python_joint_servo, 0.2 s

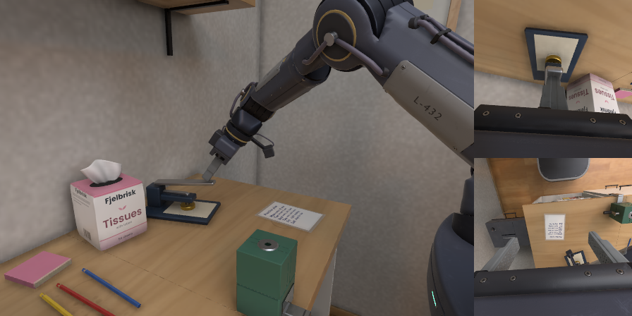R joints -51 9 -18 80 -14 101 31, 356 -119 384, 0 0 -100, 0 100 0, 110. L joints -27 62 3 63 -58 52 75, 668 -16 110, 54 16 -82, -29 96 -1, 0. Torso joints 527. Camera 265 547 354, 47 -84 -28, -87 -49 1
right.servo_j([-0.886, 0.163, -0.319, 1.403, -0.247, 1.771, 0.539])
right.gripper.move(0.110)
left.servo_j([-0.465, 1.075, 0.057, 1.097, -1.018, 0.906, 1.312])
left.gripper.move(0.000)
torso.move(0.527)

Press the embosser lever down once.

right.servo_j([-0.884, 0.167, -0.320, 1.392, -0.246, 1.777, 0.535])
left.servo_j([-0.453, 1.104, 0.059, 1.089, -1.009, 0.901, 1.304])
left.gripper.move(0.001)
torso.move(0.525)
